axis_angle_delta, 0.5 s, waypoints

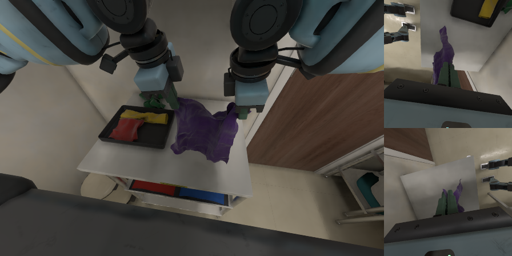R 431 -82 295, 17 -20 -97, -99 0 -17, 2. L 435 95 305, 17 -18 -97, 98 1 17, 2. Base. Head 8 50. Camera 176 11 519, 64 9 -76, 15 -99 0

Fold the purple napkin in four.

right rotation: -0.11 0.14 0.98 0.1; gripper: 0.0
left position: 0.0 0.0 0.0; gripper: 0.3
base: 0.0 0.0 0.0
